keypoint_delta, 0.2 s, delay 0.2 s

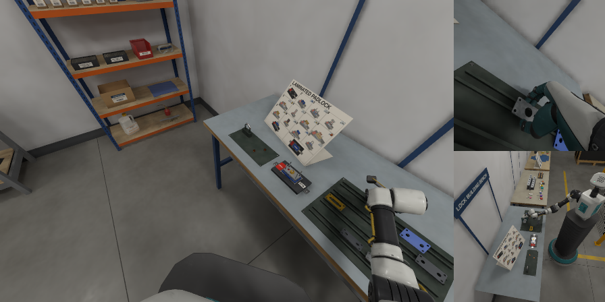R 629 675 308, 0 100 0, 86 0 52, 35, tips 15 23 124, 23 72 125, 6 72 125, -10 40 61, -21 40 54. Base. Camera 691, 0 73 69, 100 0 0

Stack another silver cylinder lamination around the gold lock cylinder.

R497482495513501505485501495t501520495i499489498m500490497r500502496l500501497
